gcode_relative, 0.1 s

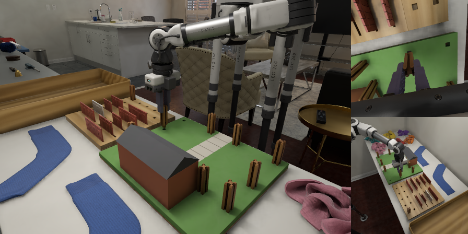R 650 -15 104, 0 0 -100, -100 9 0, 17. Base. Camera 1141 483 406, -67 -60 -43, -67 74 0

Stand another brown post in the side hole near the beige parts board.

G91 G1 X0.0 Y0.2 Z-3.1 A0.0 B0.0 C0.0 S0.1
